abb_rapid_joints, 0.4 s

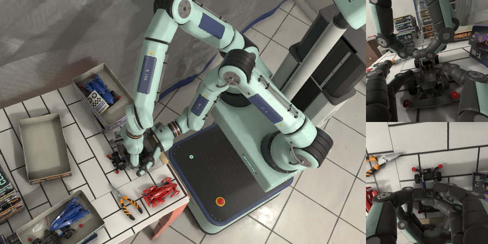R joints 4 40 25 105 145 -58 -13, 595 -115 48, 11 1 -99, -17 -99 -3, 2, tips 0 -14 159, 15 22 163, -15 -2 155. L joints -65 75 -17 119 81 -83 105, 575 -120 21, 98 0 -22, -4 -99 -15, 94, tips 0 47 178, 15 -93 177, -15 -45 178. Torso joints 384. Camera 978 395 1547, -38 -31 -87, -83 52 17
T_ROB_R: MoveAbsJ [4.4,39.8,25.4,104.9,145.0,-58.4,-12.6], vmax, fine, tool0;
T_ROB_R: g_MoveTo 1.9;
T_ROB_R: Set_thumb [0.0,-14.5,158.7];
T_ROB_R: Set_index [15.2,22.3,163.2];
T_ROB_R: Set_middle [-15.2,-2.4,155.5];
T_ROB_L: MoveAbsJ [-65.0,74.6,-17.0,119.3,81.0,-83.3,104.8], vmax, fine, tool0;
T_ROB_L: g_MoveTo 93.6;
T_ROB_L: Set_thumb [0.0,47.2,177.7];
T_ROB_L: Set_index [15.2,-93.1,177.0];
T_ROB_L: Set_middle [-15.2,-44.8,178.5];
Set_torso [383.6];

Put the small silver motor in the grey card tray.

T_ROB_R: MoveAbsJ [4.2,36.8,25.4,100.7,145.3,-61.1,-13.5], vmax, fine, tool0;
T_ROB_R: g_MoveTo 0.0;
T_ROB_R: Set_thumb [0.0,1.5,149.7];
T_ROB_R: Set_index [15.2,-4.7,147.2];
T_ROB_R: Set_middle [-15.2,-8.4,152.5];
T_ROB_L: MoveAbsJ [-64.9,74.7,-16.9,119.3,81.1,-83.1,104.7], vmax, fine, tool0;
T_ROB_L: g_MoveTo 95.6;
T_ROB_L: Set_thumb [0.0,48.4,177.7];
T_ROB_L: Set_index [15.2,-93.5,176.8];
T_ROB_L: Set_middle [-15.2,-46.1,178.6];
